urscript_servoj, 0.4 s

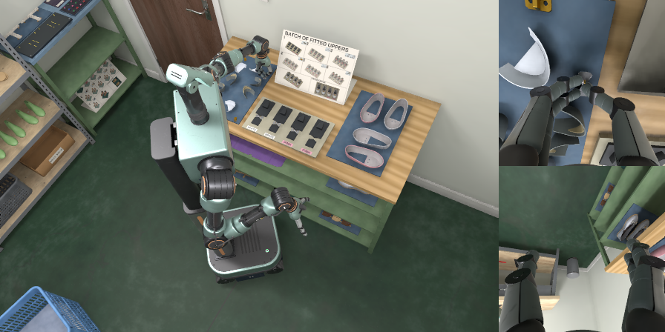R joints -21 9 140 7 -97 -67, 362 -253 166, 37 0 -93, 26 96 10, 126, tips 0 -75 146, 12 74 147, -12 74 147. L joints 13 52 39 55 -71 103, 352 701 29, 0 -1 -100, 81 -59 1, 0, tips 0 8 145, 12 -7 146, -12 -9 147. Torso joints 876. Base. Camera 238 -868 1726, -4 50 -86, 98 -16 -14
servoj([-0.3630, 0.1608, 2.4443, 0.1168, -1.6972, -1.1664]) # right
rq_move(0) # right
set_thumb([0.000, -0.075, 0.146]) # right
set_index([0.012, 0.074, 0.147]) # right
set_middle([-0.012, 0.074, 0.147]) # right
servoj([0.2303, 0.9158, 0.6749, 0.9622, -1.2449, 1.7957]) # left
rq_move(255) # left
set_thumb([0.000, 0.008, 0.145]) # left
set_index([0.012, -0.007, 0.146]) # left
set_middle([-0.012, -0.009, 0.147]) # left
set_torso([0.876])
set_base([0.000, 0.000, 0.0000])

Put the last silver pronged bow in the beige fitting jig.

servoj([-0.3646, 0.1667, 2.4452, 0.1213, -1.6957, -1.1616]) # right
servoj([0.0091, 1.0450, 1.0321, 1.1102, -1.3117, 1.9479]) # left
set_thumb([0.000, 0.001, 0.142]) # left
set_index([0.012, -0.002, 0.144]) # left
set_middle([-0.012, -0.002, 0.144]) # left
set_base([0.000, 0.000, 0.0001])
